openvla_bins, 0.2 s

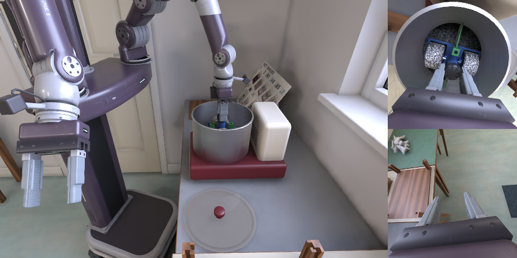R -228 111 356, 9 97 -21, -99 7 -8, 56. L 108 -53 844, 4 85 53, 7 52 -85, 37. Base. Camera 628, -2 -85 -53

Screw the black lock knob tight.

128 128 128 128 128 128 151 128 128 128 128 129 128 1 128 128 128
